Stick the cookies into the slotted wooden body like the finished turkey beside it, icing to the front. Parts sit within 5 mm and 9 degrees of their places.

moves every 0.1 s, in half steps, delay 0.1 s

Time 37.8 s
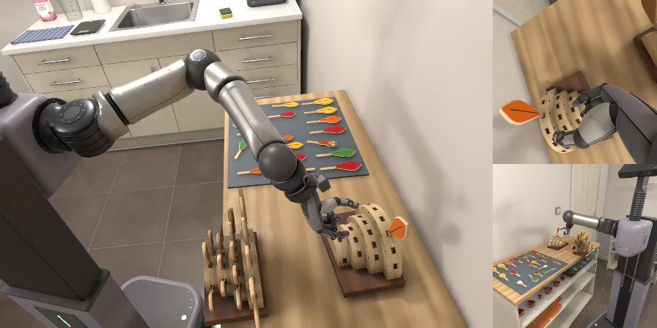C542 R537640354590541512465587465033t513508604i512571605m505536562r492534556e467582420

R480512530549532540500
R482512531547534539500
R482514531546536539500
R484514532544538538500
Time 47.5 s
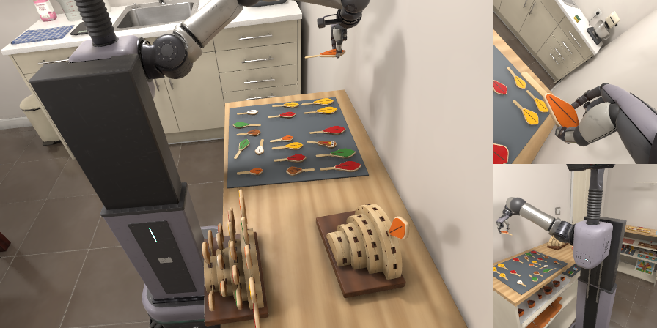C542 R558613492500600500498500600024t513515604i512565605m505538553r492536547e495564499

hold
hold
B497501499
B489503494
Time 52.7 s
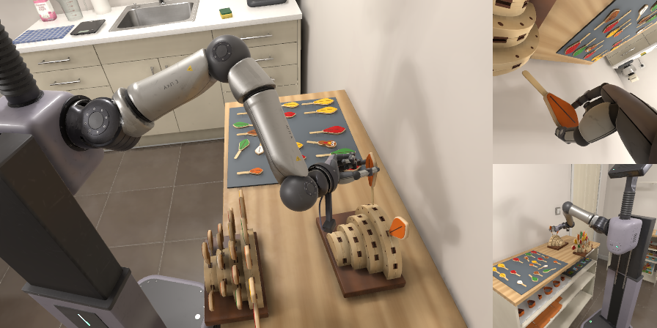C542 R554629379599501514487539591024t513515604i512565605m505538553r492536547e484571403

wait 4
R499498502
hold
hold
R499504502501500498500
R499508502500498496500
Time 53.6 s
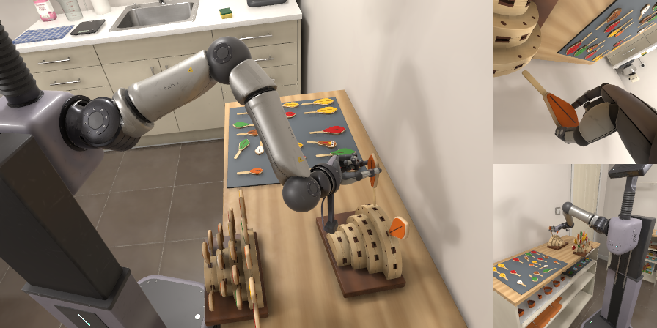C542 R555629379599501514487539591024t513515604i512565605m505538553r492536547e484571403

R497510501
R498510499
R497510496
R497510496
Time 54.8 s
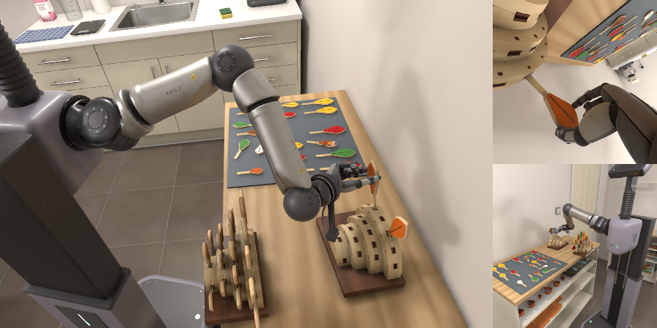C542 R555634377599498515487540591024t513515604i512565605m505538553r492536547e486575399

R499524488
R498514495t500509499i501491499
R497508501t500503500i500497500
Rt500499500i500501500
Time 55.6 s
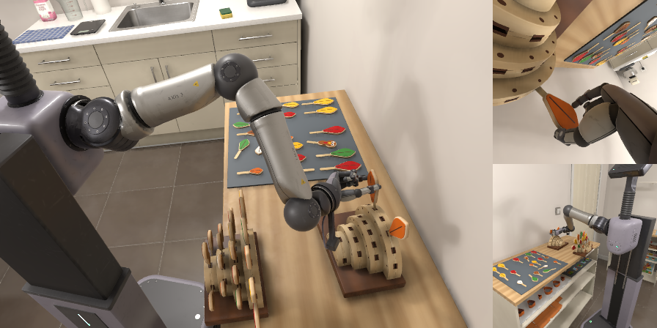C542 R555638376599498515487540591029t513511605i512569605m505538553r492536547e487577397

hold
Rt500498500m500499503r500499503
R496494503t500499500m500499506r500498505
R494490504m500499507r500498506
R486484506r500499505e496486504
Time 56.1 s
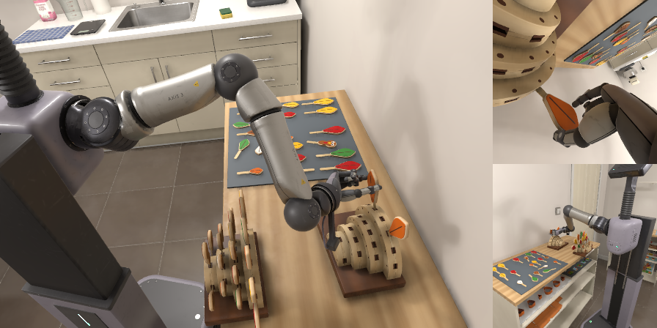C542 R555638376599498515487540591031t512509605i512569605m505536557r492534550e487577397

R475482505m500500504r500500504
R460484509
R445488515497498501500
R444496528487490500500
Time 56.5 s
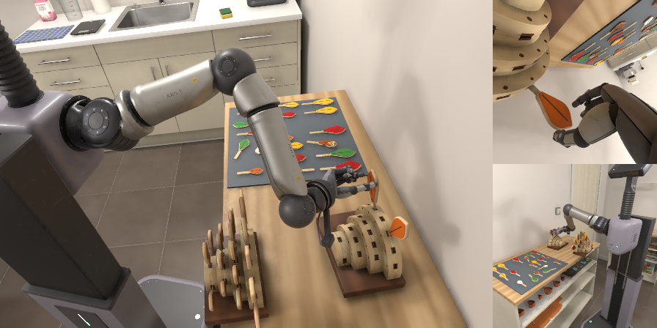C542 R551636377599498515487540591031t512509605i512569605m505536562r492534555e485574400

R449504539472480497500t500498500i500502500
R462508544459472497500
R474512543450466497500
R485512544445462497500
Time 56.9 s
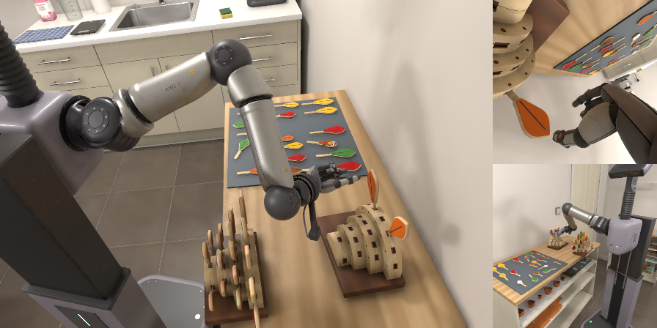C542 R543636383597500525479553582033t512508605i512571605m505536562r492534555e484573407

R489512544444460496500e486506554
R493512546444460496500
R495512547444460496500
R498514548443460498500
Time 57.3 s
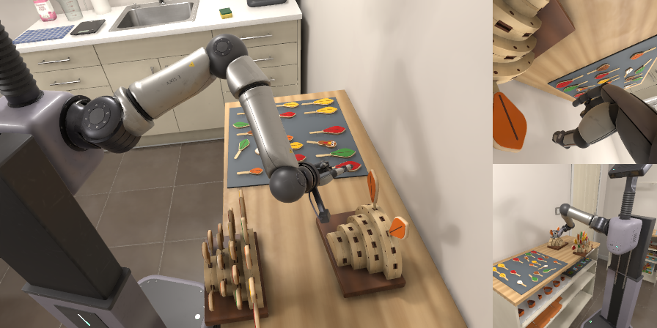C542 R541639391589510544465576555033t512508605i512571605m505536562r492534555e481574416

R499516551441460497500
R502516555442460495500
R503516555444460496500
R505516556444460496500
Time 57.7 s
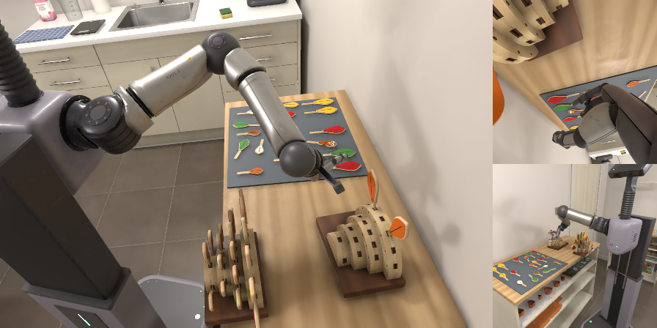C542 R541642399578525557458589519033t512508605i512571605m505536562r492534555e476578428

R507518557444460496500
R506518559444462496500
R508520560444462496500
R508518560444462496500
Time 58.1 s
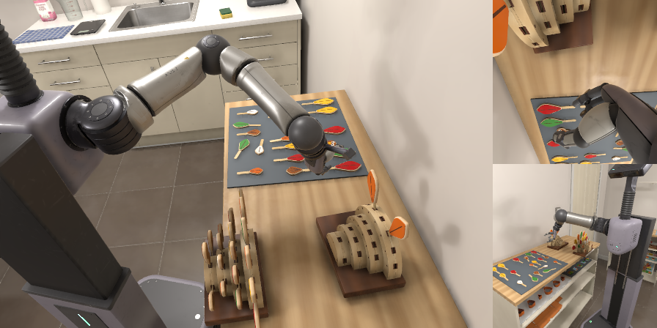C542 R542646409565543563459589482033t512508605i512571605m505536562r492534555e470584439

R510520561444460496500
R511520559444460496500
R511520559444460496500
R512518557442460495500
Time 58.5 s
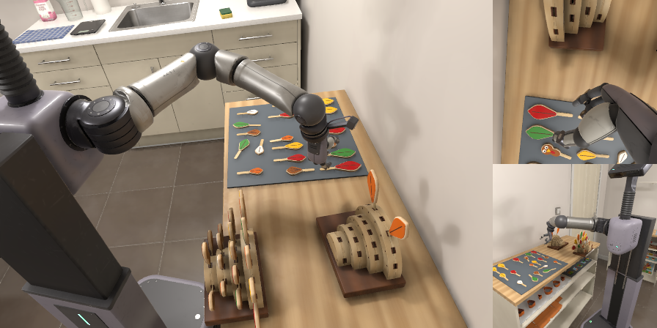C542 R544650418552561559469579446033t512508605i512571605m505536562r492534555e463592446

R511518555442462495500
R511518555442462495500
R510518552444462496500
R511518550444460496500
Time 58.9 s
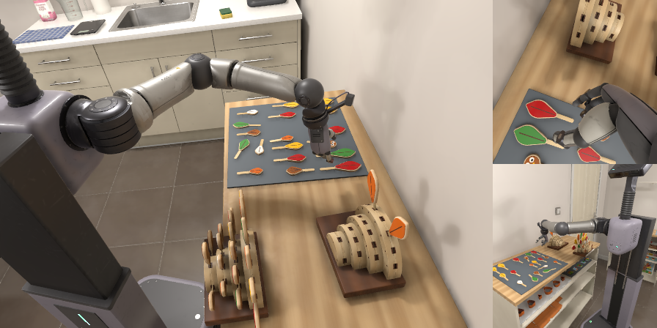C542 R545654427542578547485557419033t512508605i512571605m505536562r492534555e457601450

R510518547444460496500
R510518543444460496500
R508518542444462496500
R506516537448464496500
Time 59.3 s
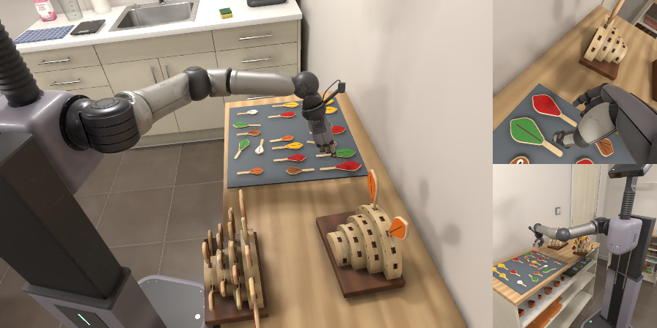C542 R547657434535589529506528404033t512508605i512571605m505536562r492534555e454610451

R505516534455468495500
R504518527466476496500
R503518521477482497500
R502512514487490500500
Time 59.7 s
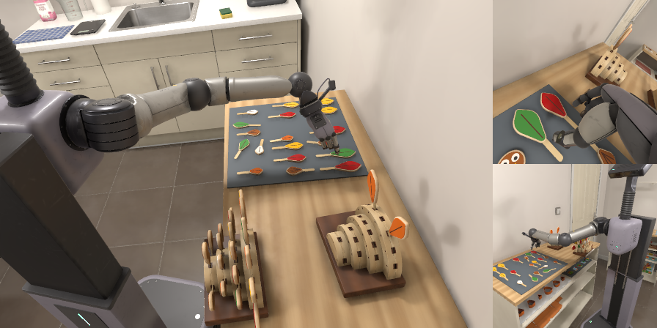C542 R548660439533594512523504403033t512508605i512571605m505536562r492534555e452617450

R499506506
hold
hold
hold
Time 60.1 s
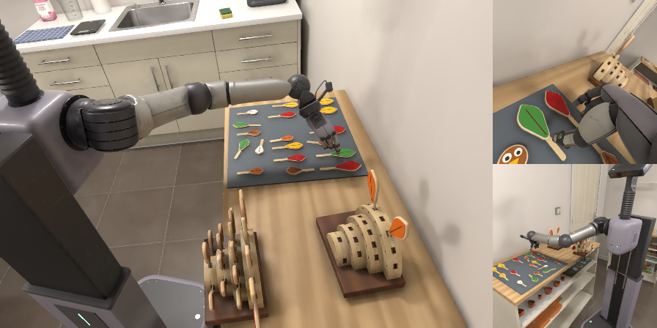C542 R549662440532594509526500403033t512508605i512571605m505536562r492534555e452617449

R498498499
hold
B504501496
B515504485
B530507469
B544510455
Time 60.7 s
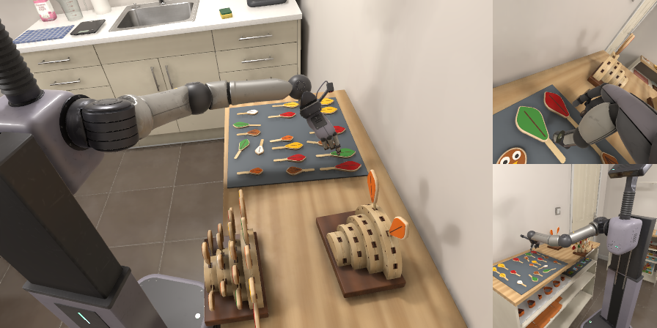C542 R550662438533594508523501403033t512508605i512571605m505536562r492534555e455617452

B552512447
B555513444
B553512446
B545510453
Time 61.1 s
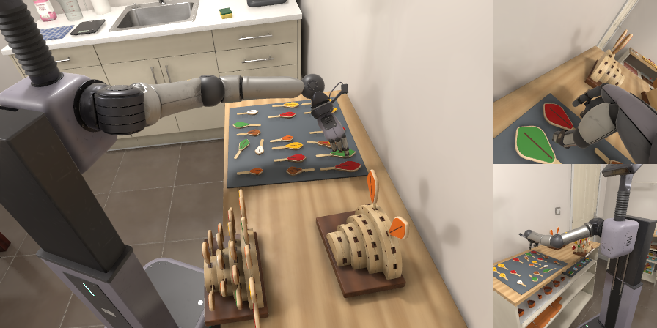C542 R557662434534594503508500400033t512508605i512571605m505536562r492534555e466617462

B532507466
B516504483
hold
hold
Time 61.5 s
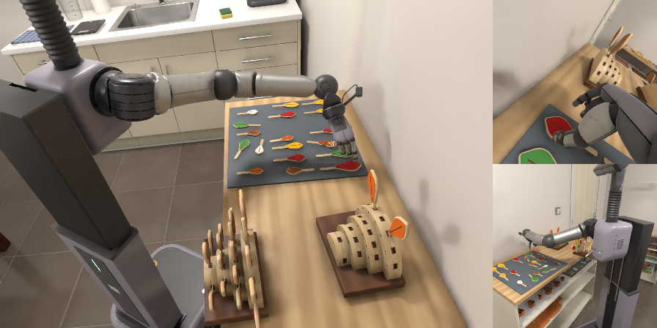C542 R562662431533594500499500400033t512508605i512571605m505536562r492534555e470617465

hold
hold
hold
hold
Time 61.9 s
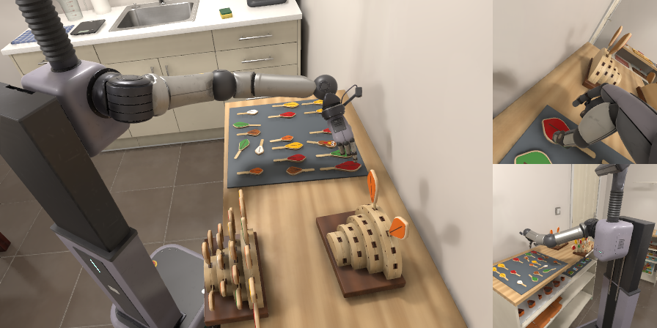C542 R561662430534594500500500400033t512508605i512571605m505536562r492534555e470617465

hold
R496530498500496500500
R497560501498494499500
R497570501
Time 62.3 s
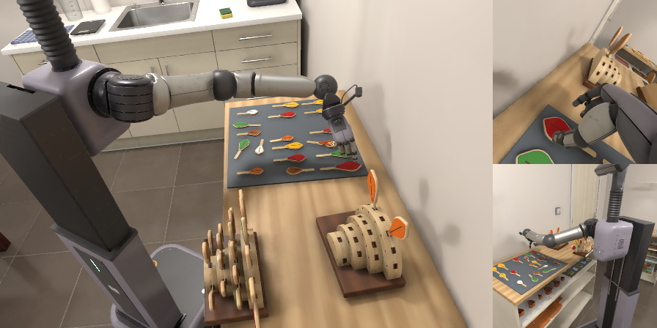C542 R561664430534594500500500400033t512508605i512571605m505536562r492534555e470619464

R498556499
R498536499
R498522499
R497512501
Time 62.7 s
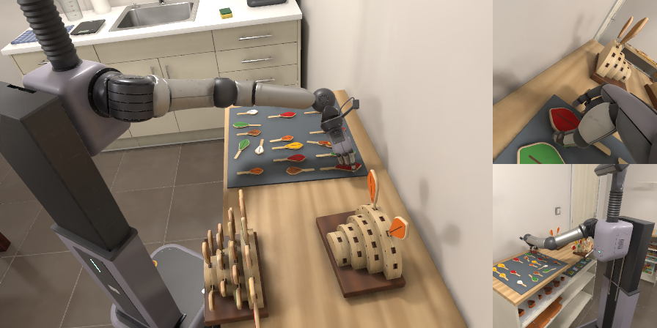C542 R561673430534594500502499400033t512508605i512571605m505536562r492534555e470623462

R497506501
hold
hold
Rt500504500i500496500
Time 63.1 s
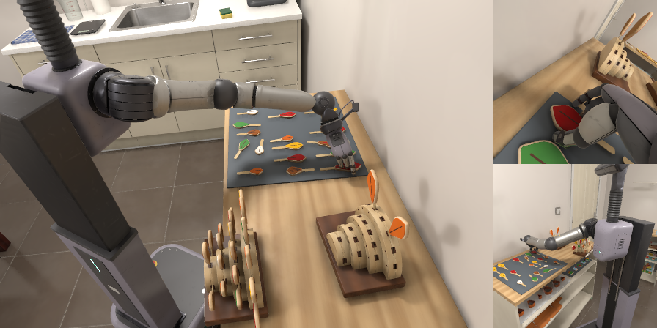C542 R561675431534594500502500400033t513508605i512571605m505536562r492534555e470623462

Rt500505500i501495500
hold
Rt500504500i501495500
Rt500504500i500495500
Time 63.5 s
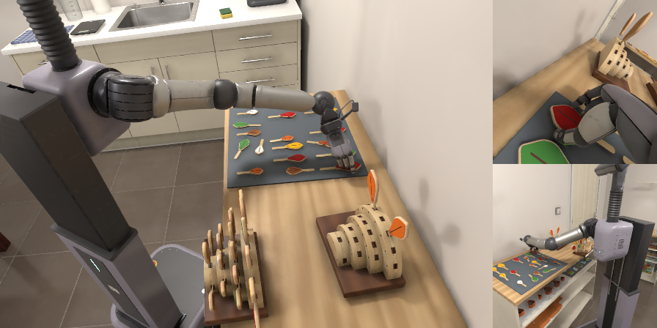C542 R561675431534594500502500400027t513511605i513566605m505536562r492534555e470623462

Ri500498500
Ri500497500
Rt500508499i501493499m500500498r500500498
Rt500512498i501489498m500500497
Rr500500497
Rt500513498i501488498m500500497
Rt500509499i500492499m500500497r500500498
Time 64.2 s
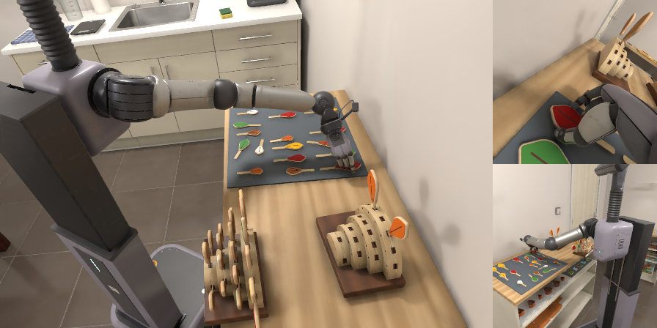C542 R561675431534594500502500400025t513513604i513564605m505536559r492534552e470623462

Rt500505500i500495500r500500498
Rm500500498r500500498
Rm500501499r500501498
Ri501494499
hold
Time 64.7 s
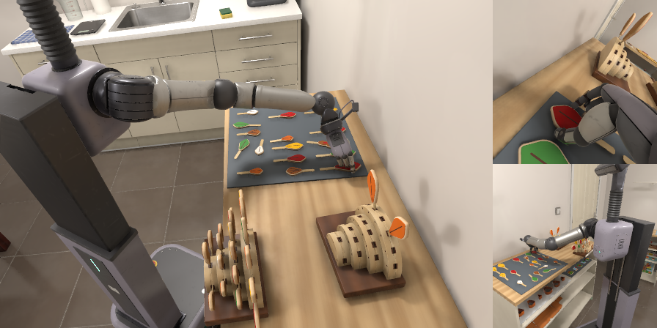C542 R561675431534594500502500400026t513512605i513565606m505537556r492535550e470623462

R498500499
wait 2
R496494498t500507499
R498488499t500508499i500493499
R498474499t500509499i500492499m500500499
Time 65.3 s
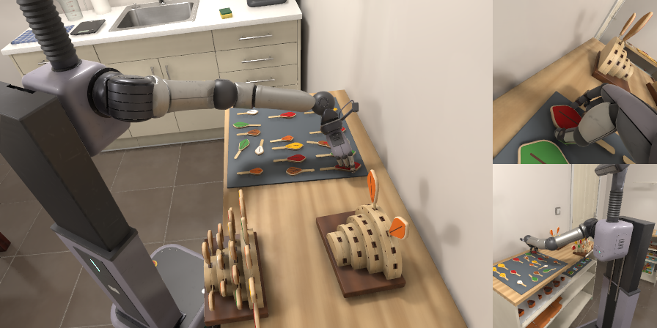C542 R561675430534594500502500400026t513512605i513564605m505537556r492535549e470623462

R498462499t500506499i500494499
R498452499
R494446499m500500501
R479434496501500498500
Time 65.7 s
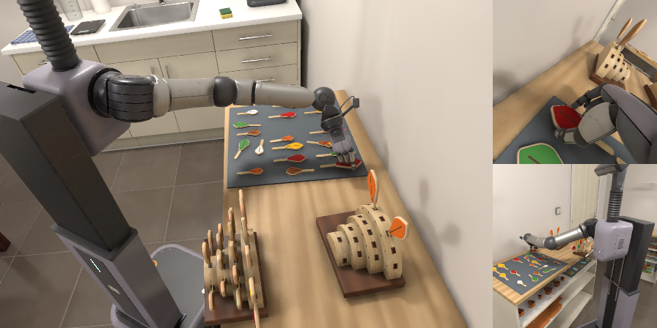C542 R561669430534594500502500400026t513512604i512564605m505537555r492535549e470620464

R462422492
R443406480506504492500
R430396465512510486500
R426396443522518475500
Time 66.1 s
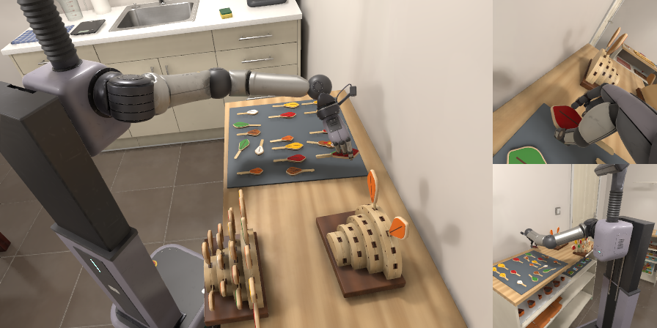C542 R555657429536593502501501400026t513512604i512564605m505537556r492535549e464614472

R429404424529524465500t500507499i501493499e466452537
R438416402535530457500t500506500i501495500m500500499e485452521
R446426385537532454500e505450507
R456440373537532454500e530452488
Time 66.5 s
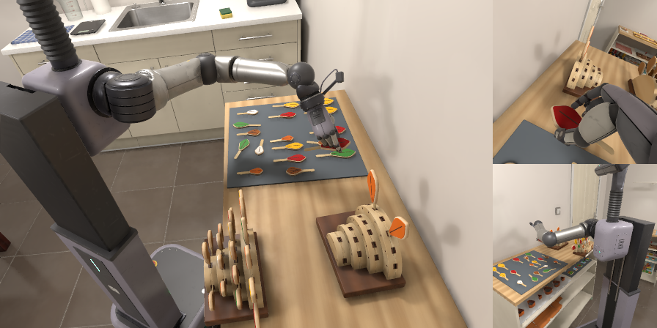C542 R545641417554584511490518402026t513512604i513565605m505537556r492535549e460606476

R465452364536532455500i501494499m500500501e549454473
R474464360535530457500e569458452
R481472356534530459500
R488480355532528458500t500507499i500493499
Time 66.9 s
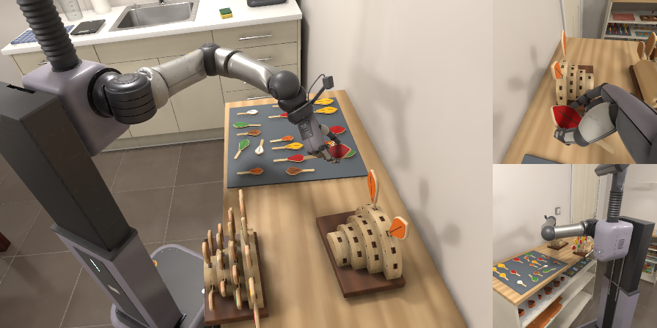C542 R541633395575565515482541411026t513512605i513565605m505537556r492535549e469599470

R492486355531528460500i500494499
R497492355531528460500t500508499i500493499m500500499
R501500355531528460500t501509499i501491499m500500498r500500499
R507506356531526460500t501510499i501490499r500501498
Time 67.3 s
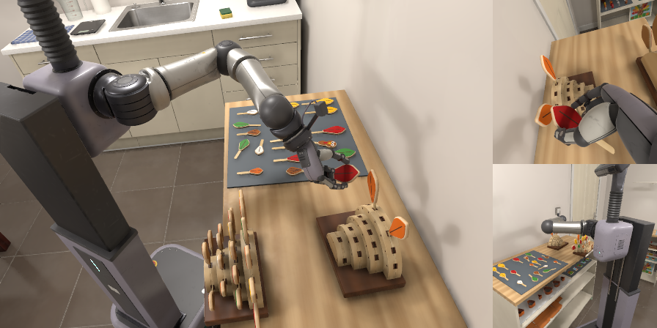C542 R541631372589544512480561423026t512513605i513565605m505537556r492535549e483595455

R512512356531526460500t501511499i501489499m500500498
R515518358531528460500t501512498i501488498m500500498
R519526360532528458500
R523534364535530457500
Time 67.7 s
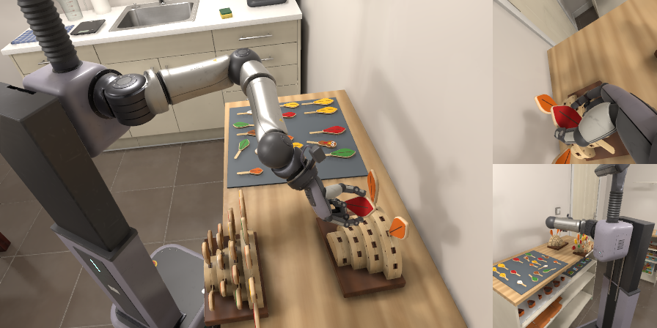C542 R544632348598521503485577438025t512513605i513564605m505537553r492536547e492594433

R528542369536530455500
R538554376535530457500e503504356
R547566389531528460500
R556574414524520470500
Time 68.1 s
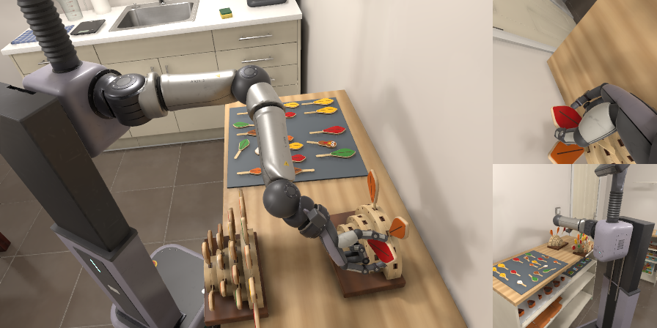C542 R549639326599498489497590456025t512513604i513564605m505537553r492536547e493595410

R558574442516514481500
R556566472509506491500
R548554493
R538540505
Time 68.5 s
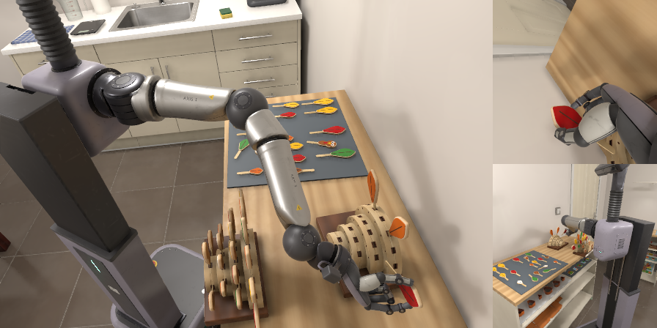C542 R558651316598488481504594465025t513513604i513564605m505537553r492536547e489598394

R528528507
R516514508t501510499i501490499r500500499
R508506506t501507499i501494499
Rt500505500i500495500m500500501r500500501
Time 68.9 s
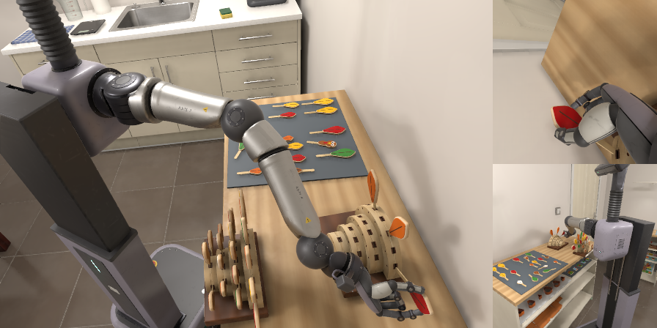C542 R562656317598488481504594465025t513513604i513564605m505537553r492536547e488599390

Ri501494499m500500502r500499502
hold
Rm500500502r500499502
hold
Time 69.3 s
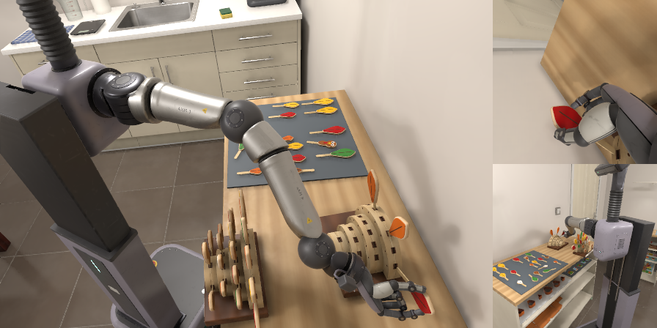C542 R563656317598489481504594465026t512512605i513564605m505537555r492535549e488599390

hold
R498496504
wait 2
R498496504
hold
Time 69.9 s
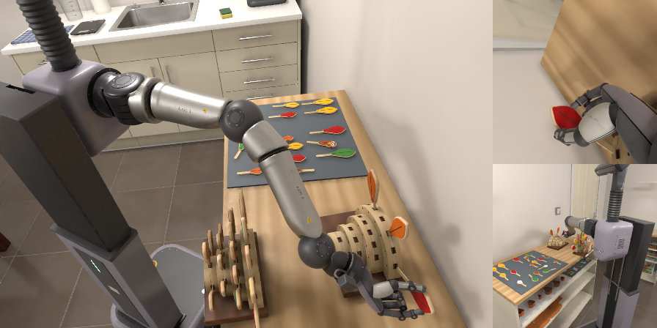C542 R563656317598489481504594465026t512512605i513564605m505537556r492535550e488599390

hold
R496500507499502497500t501507499i500495500
R496502512
R496504516
R496504516
